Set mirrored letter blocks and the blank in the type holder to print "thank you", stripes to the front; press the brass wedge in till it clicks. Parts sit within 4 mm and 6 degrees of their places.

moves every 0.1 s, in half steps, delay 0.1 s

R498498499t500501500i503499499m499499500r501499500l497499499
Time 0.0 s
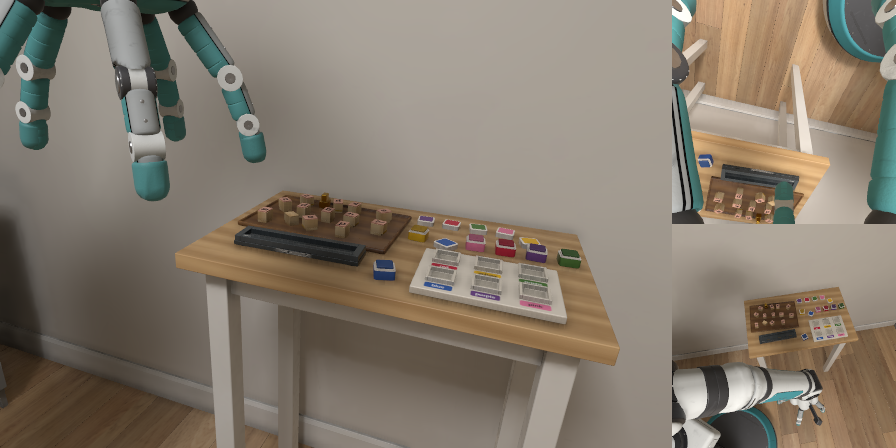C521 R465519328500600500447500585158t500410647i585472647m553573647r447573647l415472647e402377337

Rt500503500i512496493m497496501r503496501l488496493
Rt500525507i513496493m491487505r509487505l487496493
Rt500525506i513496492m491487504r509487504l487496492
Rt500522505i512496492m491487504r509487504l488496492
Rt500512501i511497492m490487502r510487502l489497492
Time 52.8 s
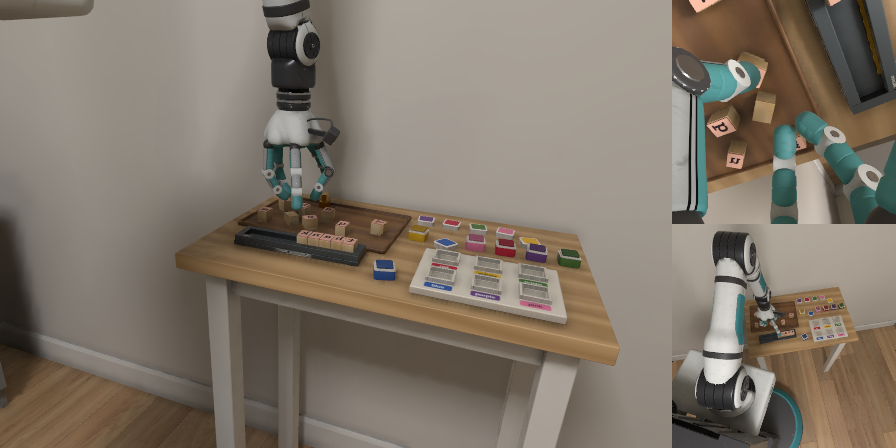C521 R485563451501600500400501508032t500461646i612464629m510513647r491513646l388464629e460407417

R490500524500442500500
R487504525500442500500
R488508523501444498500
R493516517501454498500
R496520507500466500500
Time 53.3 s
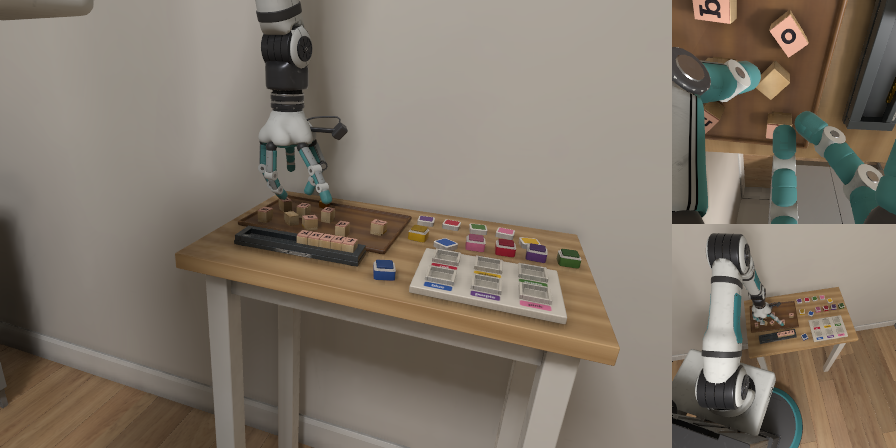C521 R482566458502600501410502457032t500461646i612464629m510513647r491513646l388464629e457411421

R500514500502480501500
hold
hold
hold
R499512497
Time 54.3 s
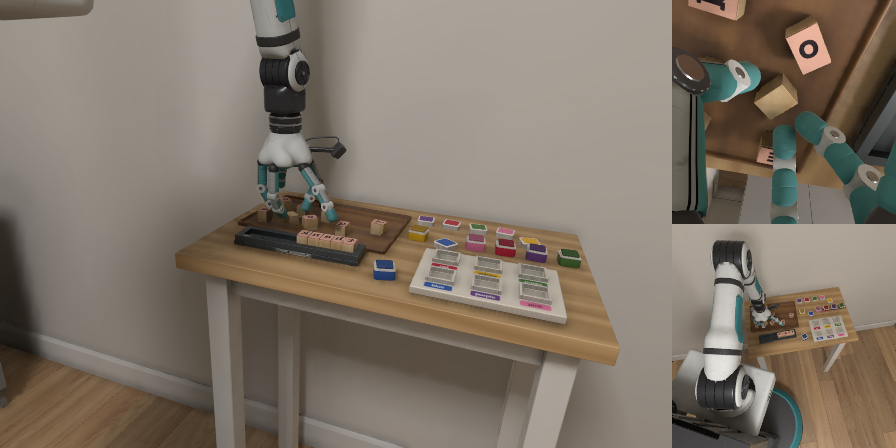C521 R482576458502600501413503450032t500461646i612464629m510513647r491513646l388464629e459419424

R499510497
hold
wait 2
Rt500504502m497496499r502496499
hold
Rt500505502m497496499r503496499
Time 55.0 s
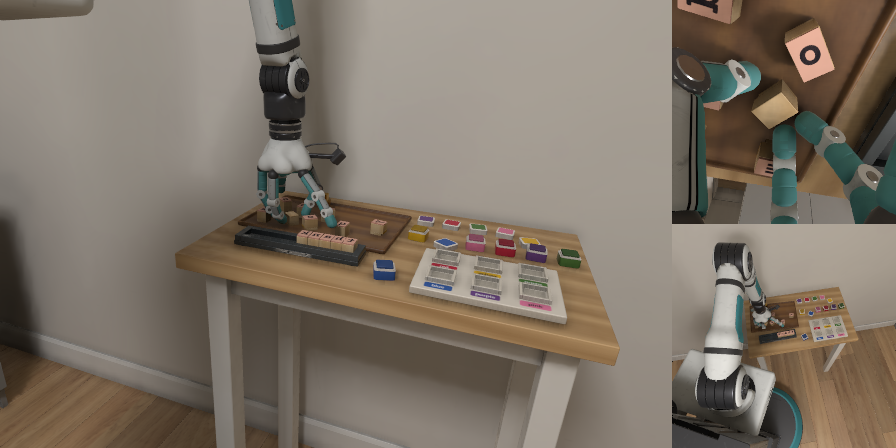C521 R482577458502600502413503450028t500463648i612464629m509512646r492512646l388464629e460420424

Rt500508500m497496498r503496499
Rt500509499m496495498r503496498
Rt500510498r504495498
Rm496496497r505495497
Rt500507498m495495497
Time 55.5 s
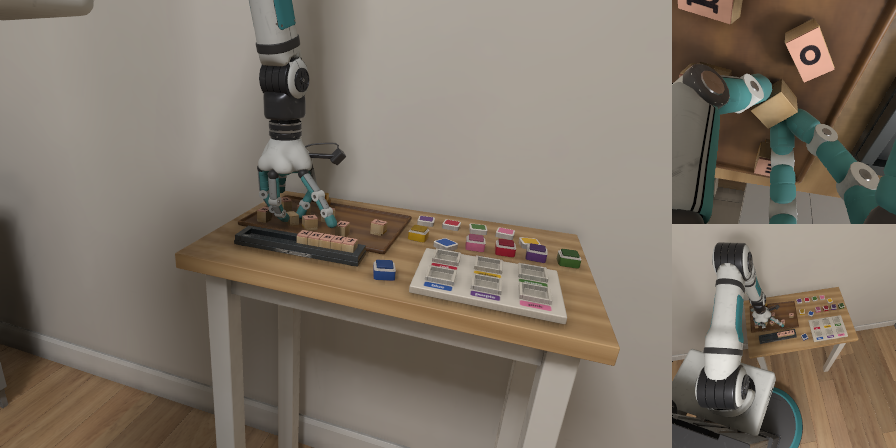C521 R482577458502600502413503450014t500474648i612464629m506507645r493507645l388464629e460420424

Rt500510497r505495496
Rt500512496m495495497r505495496
Rt500513494m494495496r506495496
Rt500514493m493494495
R499494497r506494495
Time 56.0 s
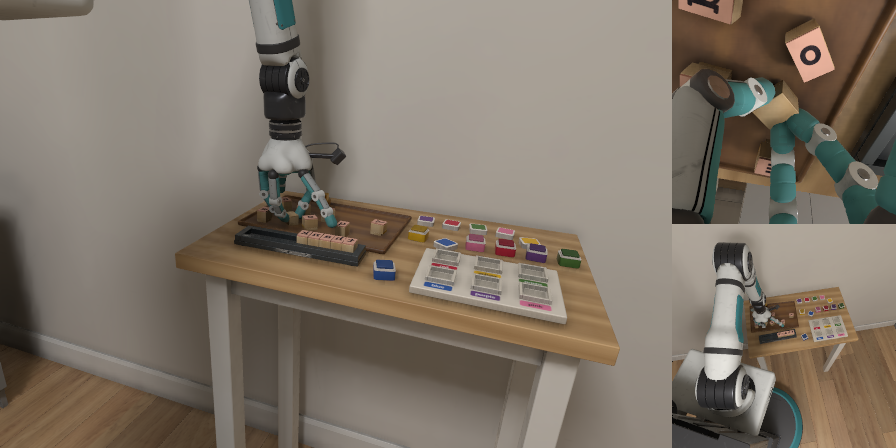C521 R482577458502600502413503450012t500476648i612464629m506507646r494507646l388464629e460420424

R499476497
R499460497500502500500t500513493m495494496r505494495
R500460496500512500500m496494496
R501470498500522500500t500513493
R501480498500532500500
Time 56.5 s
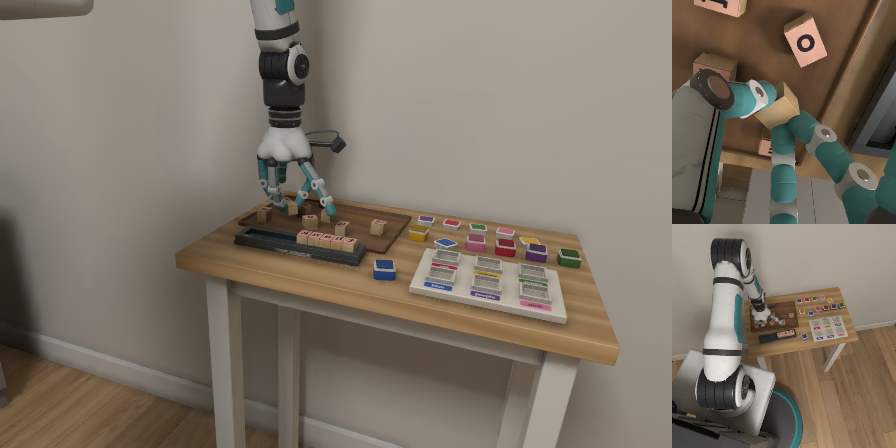C521 R482570458502600502410503456013t500478647i612464629m506509647r493509646l388464629e458413422

R499488497500536500500
R499492497500538500500
R501492498500538500500
R501492498500536500500
R501492498500536500500
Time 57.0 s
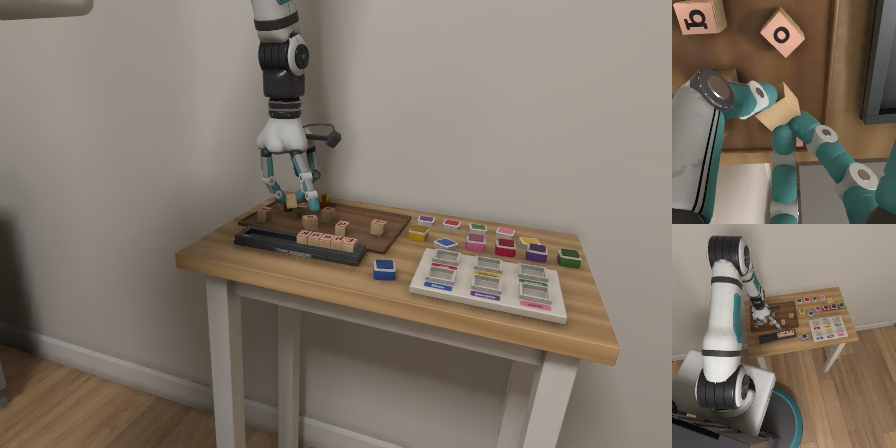C521 R482567458503600501401503488013t500478646i612464629m506509647r494509646l388464629e457412422

R499492497500538500500
R501494498500538500500
R502494497500538500500
R504496498500536500500
R504498498500536500500
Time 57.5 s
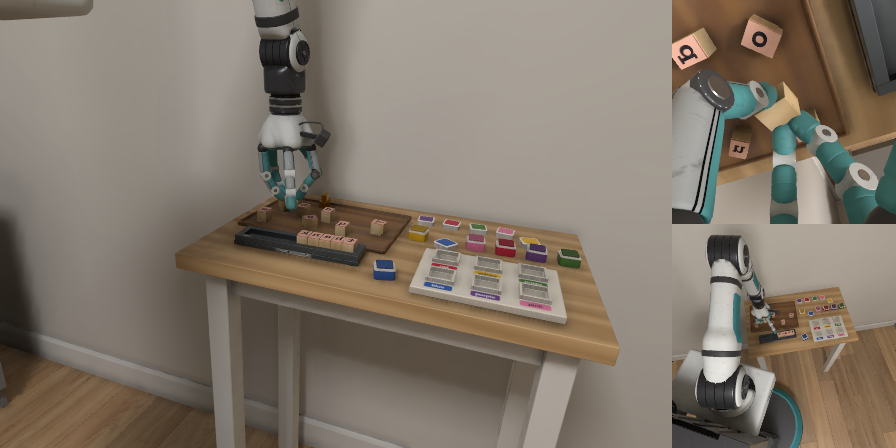C521 R482566458503600499404503527013t500478646i612464629m506509647r494509646l388464629e457411421

R504500498500538500500
R502502497500538500500
R501504498500538500500
R501504498500538500500
R501504498500536500500
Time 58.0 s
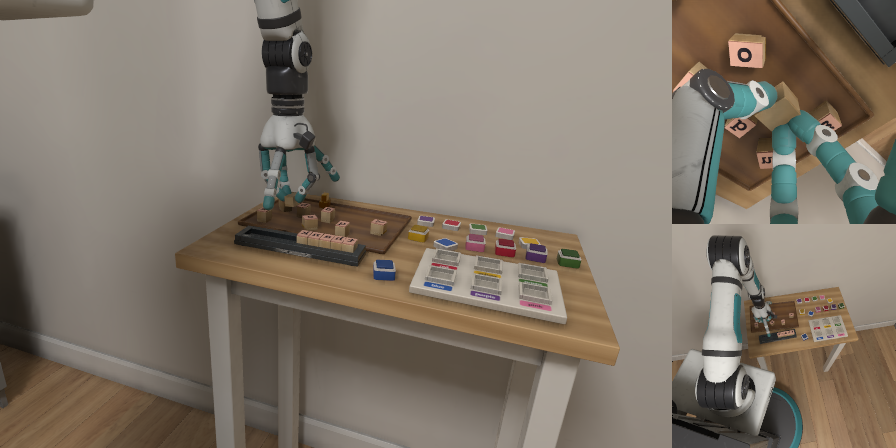C521 R483567458502600498417503556013t500478646i612464629m506509647r494509646l388464629e458412422

R501504498500536500500
R499504497500538500500
R499504497502538501500
R499506497502536501500
R500516496500528500500
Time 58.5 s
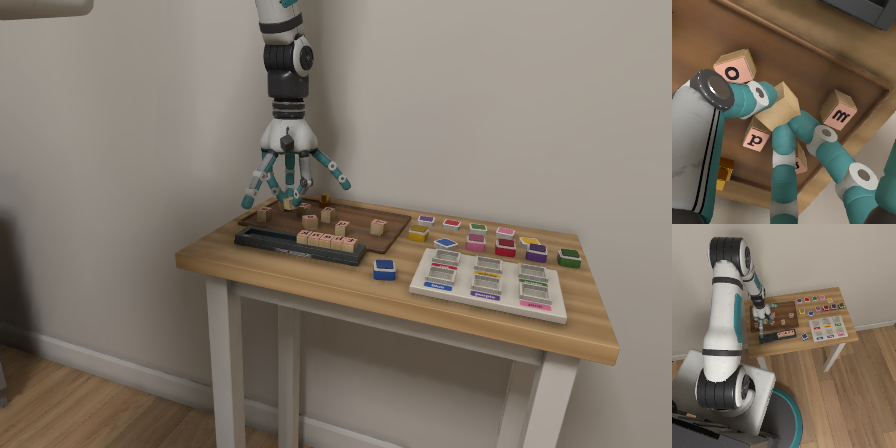C521 R483569458501600498442503581013t500478646i612464629m506509647r494509646l388464629e458414422

R499528497500520500500
R501534498500510500500
R501532498
R499520497
hold
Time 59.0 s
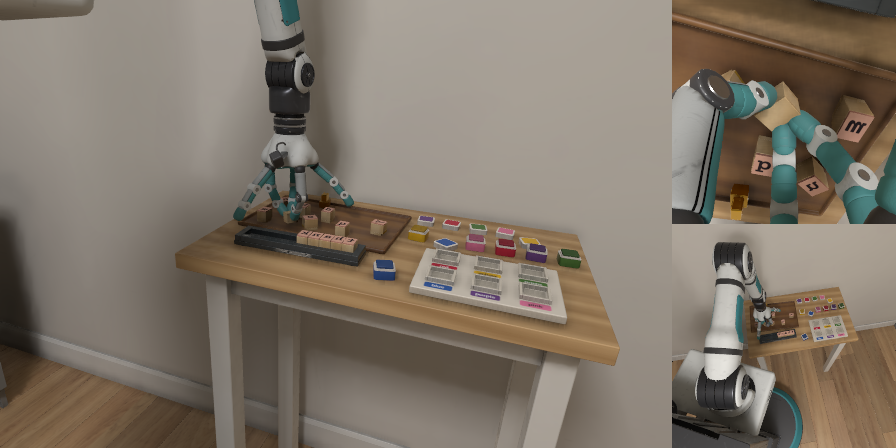C521 R483577458501600497452503588013t500478646i612464629m506509647r494509646l388464629e460421424

hold
hold
hold
Rt500495499m502503500r498503500
hold
Rt500494499m502503500r498503500
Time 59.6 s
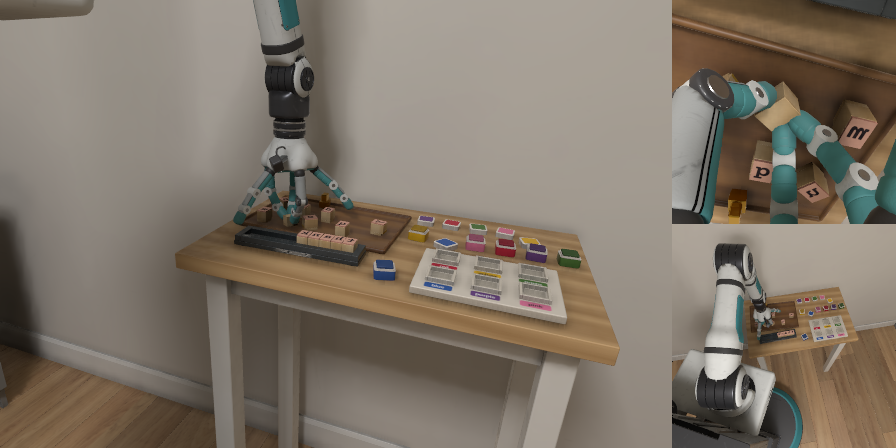C521 R483577458501600497452503588017t500476646i612464629m507510646r493510646l388464629e460421425

R499498497500502500500t500494499m502503500r498503500
Rt500492500m501502500r499502500
Rt500490501m501501500
Rr500500501
Rt500496501
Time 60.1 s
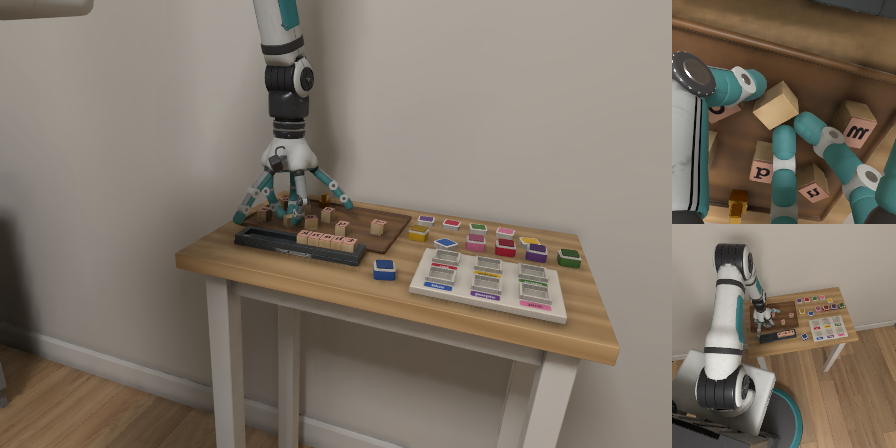C521 R483577458501600497453503588029t500464646i612464629m509513646r491513646l388464629e460421425

hold
hold
R501482498500490500500
R501468498500478500500
R499470497501464498500
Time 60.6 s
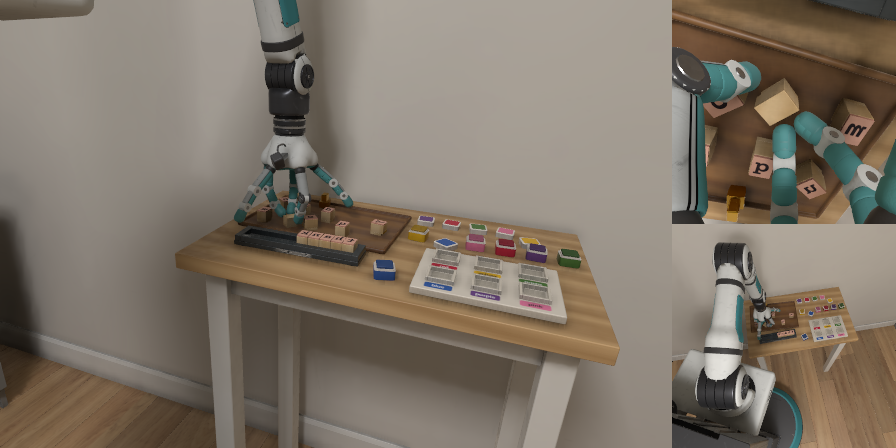C521 R483574458501600497446503584031t500461646i612464629m509513646r491513647l388464629e459418424

R499482497500454500500
R499490497500450500500
R501490498502448501500
R500492496502448501500
R499492495500450500500
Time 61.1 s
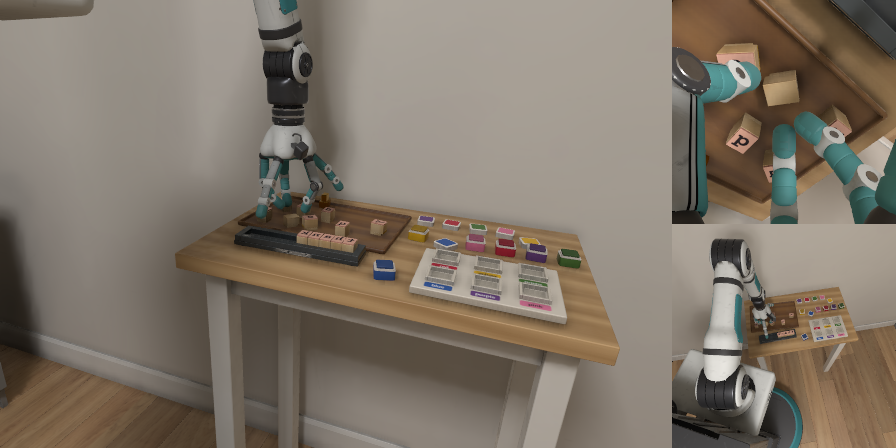C521 R483571458502600499414502551031t500461646i612464629m509513646r491513647l388464629e459415423

R499492495500450500500
R499492495500448500500
R499492495500448500500
R499492495500448500500
R498494492500450500500
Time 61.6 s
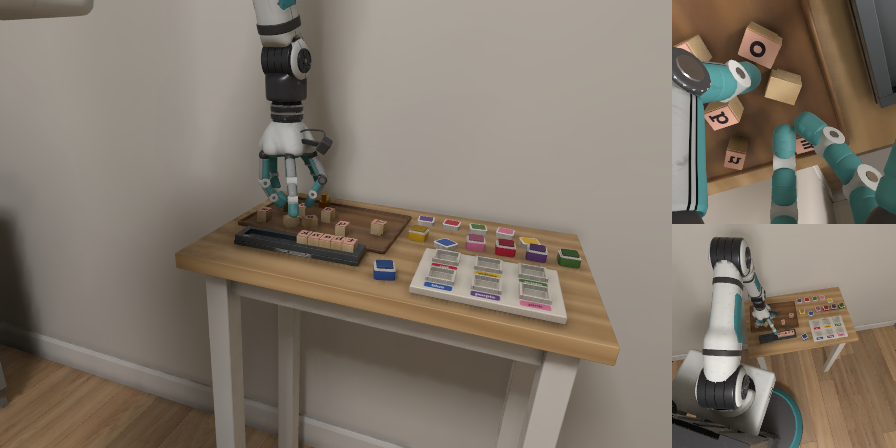C521 R483569457503600499400503505031t500461646i612464629m509513646r491513647l388464629e458413422

R497498489500450500500
R497498489500450500500
R496498491500450500500
R496498491502456501500
R498498492502466501500
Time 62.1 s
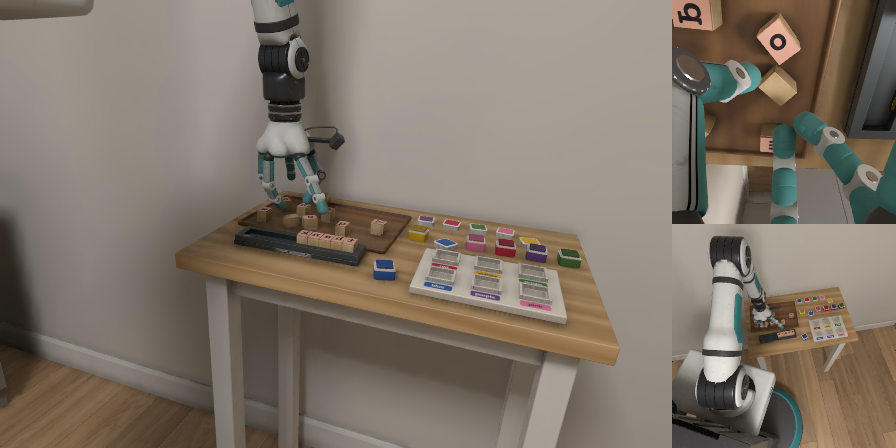C521 R482569455502600501410502458031t500461646i612464629m509513646r491513647l388464629e458412421

R499498495500482500500
hold
R499498497
hold
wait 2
R499510497
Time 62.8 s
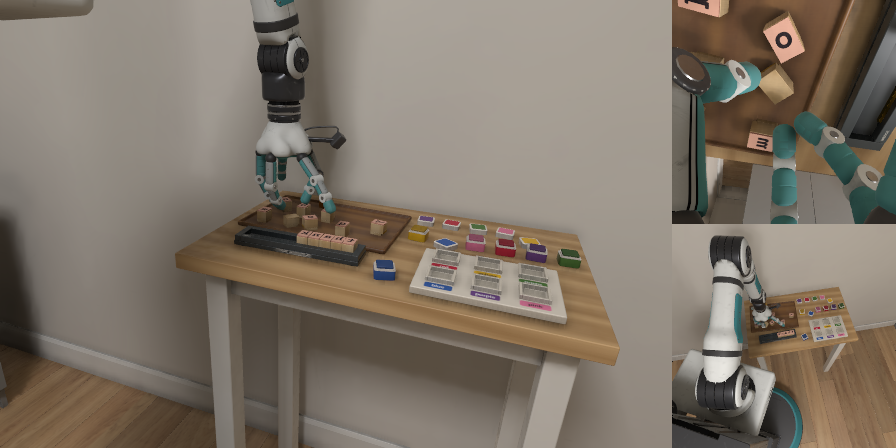C521 R482569454502600501412502453031t500461646i612464629m509513646r491513647l388464629e458412421

R498520499
R498526499
R498526499503502499500
R499522497
R500516496
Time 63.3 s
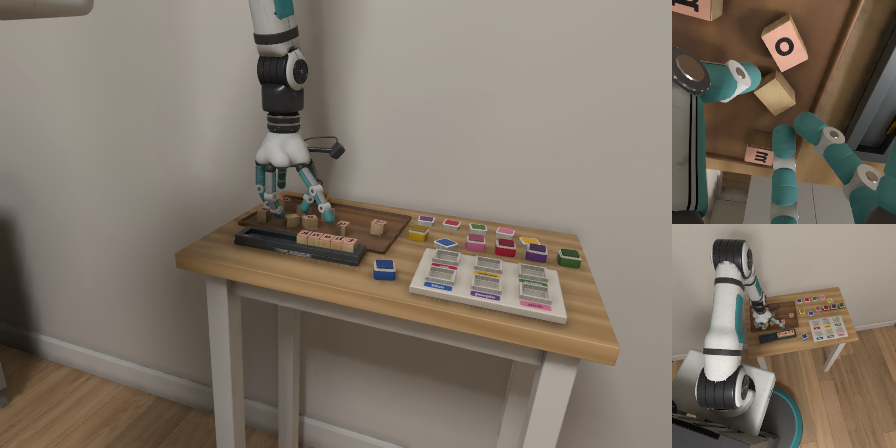C521 R481575455502600502411503454031t500461646i612464629m509513646r491513647l388464629e460418423

R501508498500500500500
R499502497
hold
hold
Rt500506502m498497500r502497500
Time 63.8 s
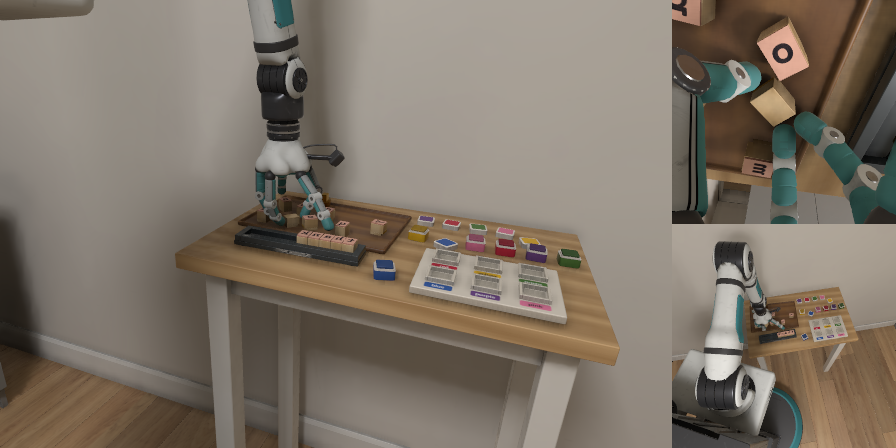C521 R481577455502600501411503454031t500461646i612464629m509513646r491513647l388464629e460419423

Rm498496500r503496499
Rt500507500m497496499r503495498
Rt500508499m496495498r504494497
Rm496495497r504495497
Rt500507499m496495497r504495497
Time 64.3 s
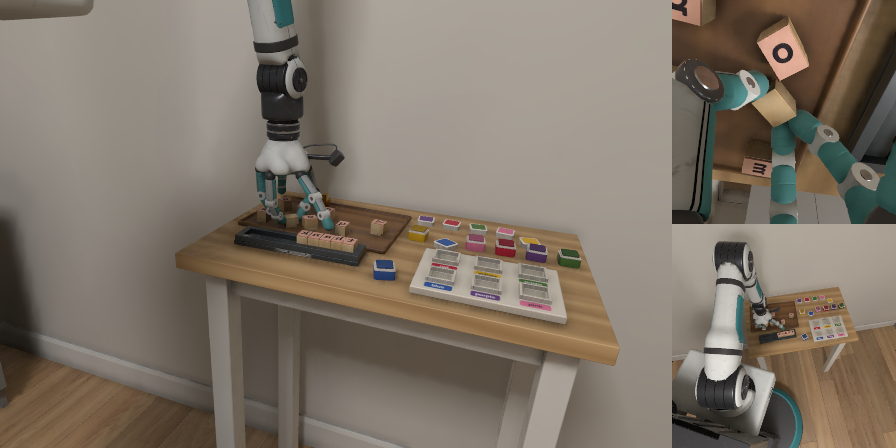C521 R481577455502600501411503454018t500470648i612464629m507509646r493508646l388464629e460419423

Rt500510497m495494496r505495496
Rt500513495
Rt500515494
hold
Rr504494496
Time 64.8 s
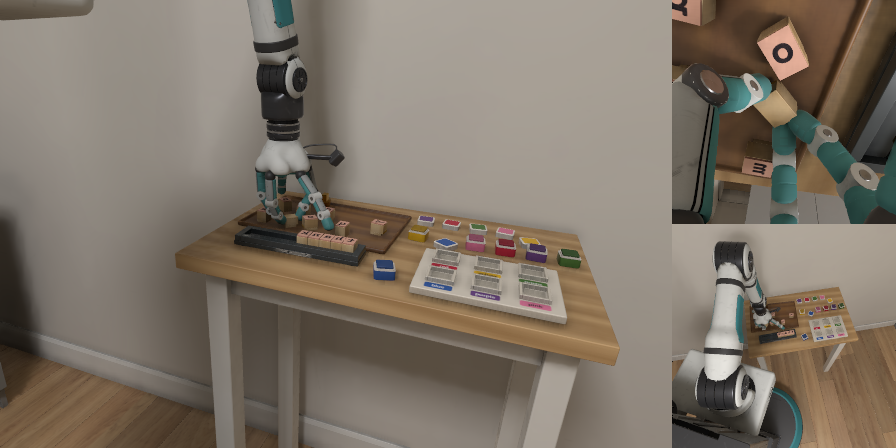C521 R481577455502600501411503454018t500472648i612464629m506510646r494510646l388464629e460419423

Rr504493496
R501494498
R501472498500508500500
R499450497500518500500
R499452495500532500500
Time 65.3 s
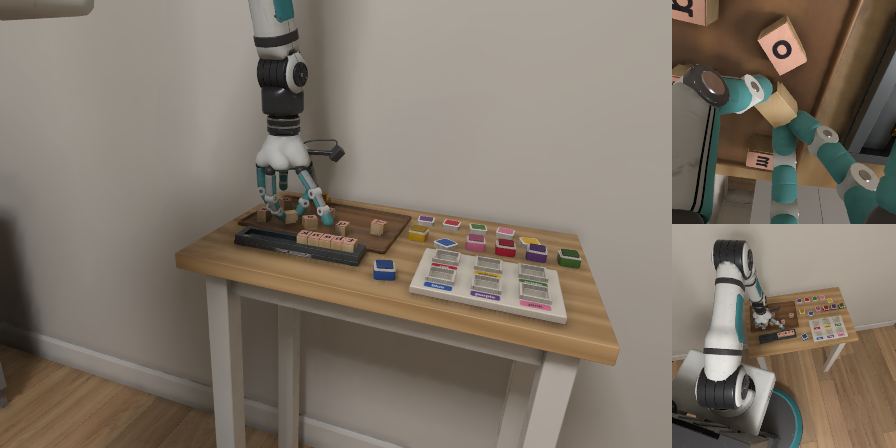C521 R481571455503600501409503460018t500473648i612464629m506510647r493510646l388464629e459414422

R501464491500548500500
R504474486500556500500
R506480482499558502500
R506486478499558502500
R506488478500558500500
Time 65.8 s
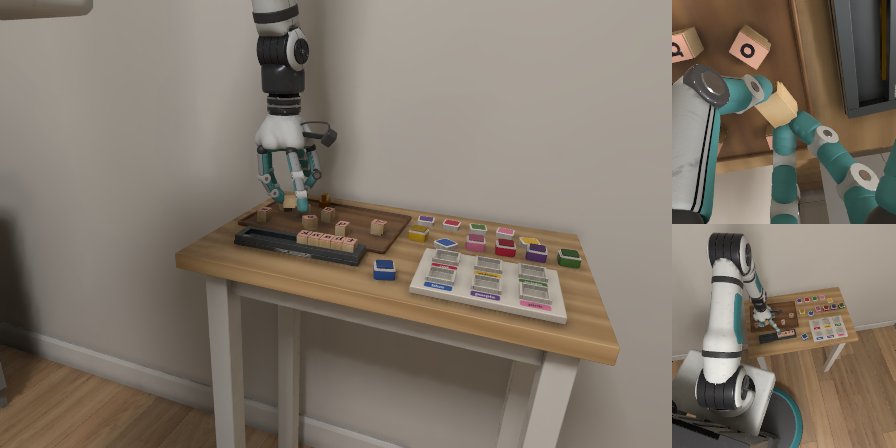C521 R482565451502600500400502509018t500473648i612464629m506510647r493510646l388464629e458408419

R504490477500558500500
R504494474500558500500
R505496475502558501500
R505496475502558501500
R505496475500558500500
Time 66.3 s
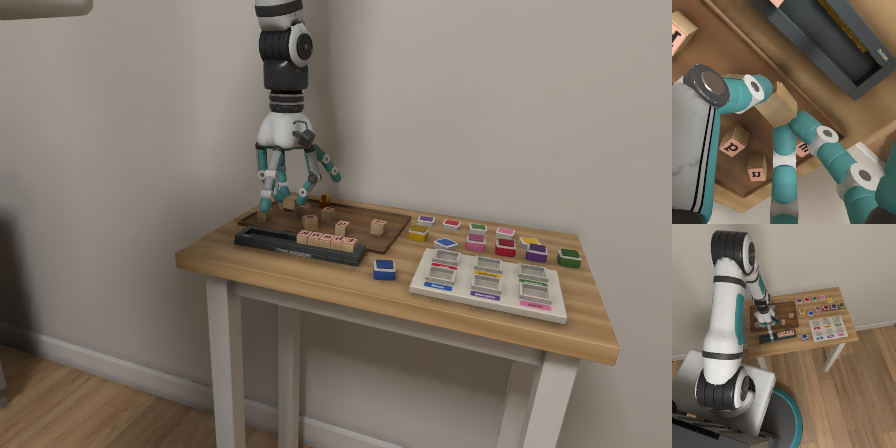C521 R484564445502600499420502560018t500473648i612464629m506510647r493510646l388464629e460406416

R506498478500558500500
R504500477500558500500
R505500475500560500500
R506500474500560500500
R506500474500560500500
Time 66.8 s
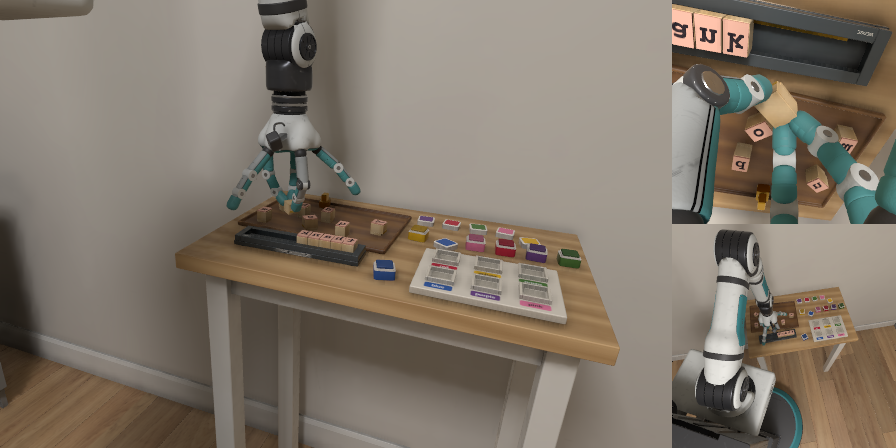C521 R485564439501600498464502593018t500473648i612464629m506510647r493510646l388464629e463405413

R506500474502558501500
R506504474502558501500
R505510473500560500500
R504516477500556500500
R502526485500544500500
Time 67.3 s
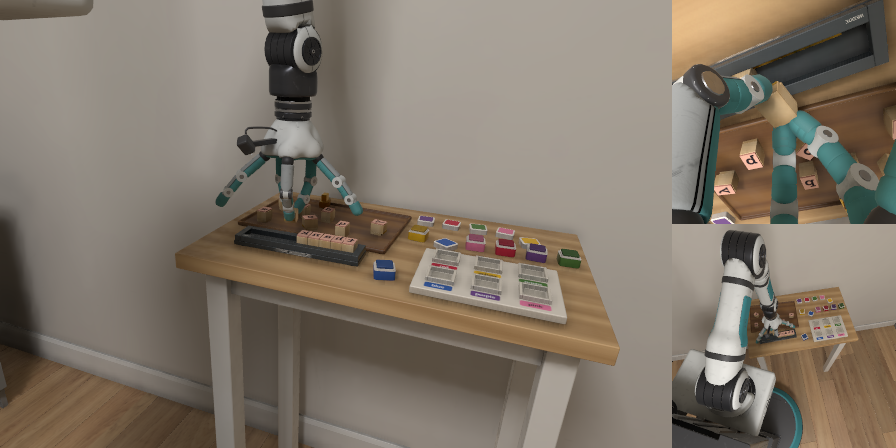C521 R487566433500600499518501598018t500473648i612464629m506510647r493510646l388464629e466406411

R502532492501528498500
R502520497501514498500
R499506497
hold
hold
hold
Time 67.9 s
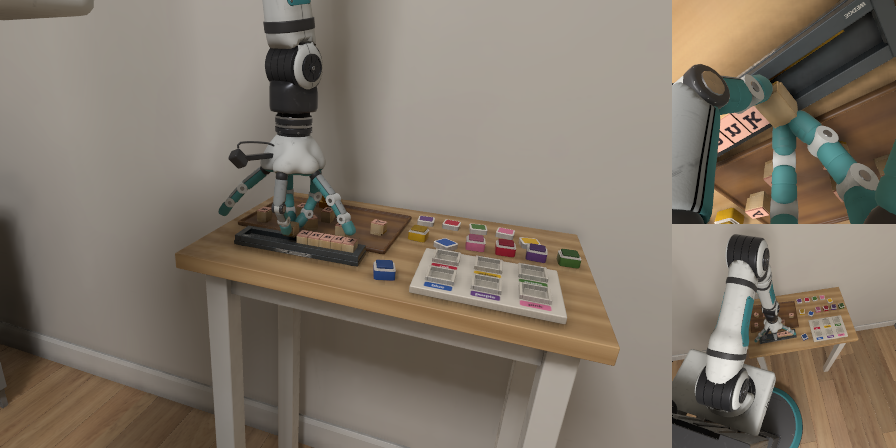C521 R487571432500600499531501595018t500473648i612464629m506510647r493510646l388464629e468410412

R502502497499498502500
R504506498499496502500
R504508498501496503500
R504508498
R504508498
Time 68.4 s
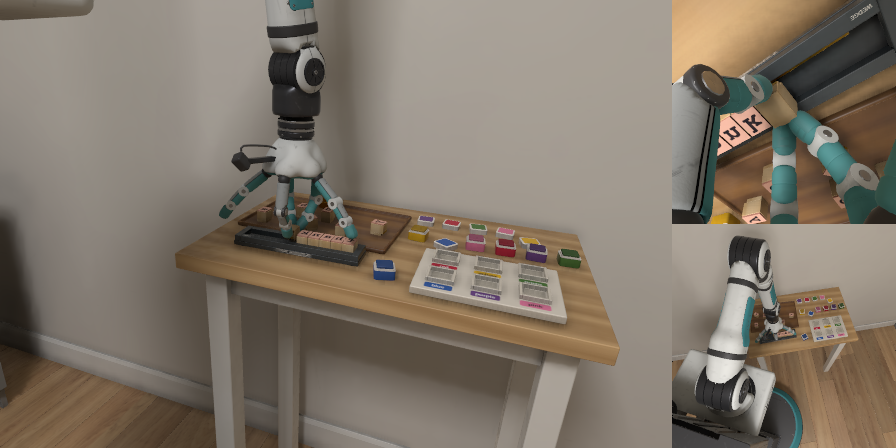C521 R487573432499600499529502596018t500473648i612464629m506510647r493510646l388464629e469412412

R503506499
R501504498
R502502497
hold
R502500497
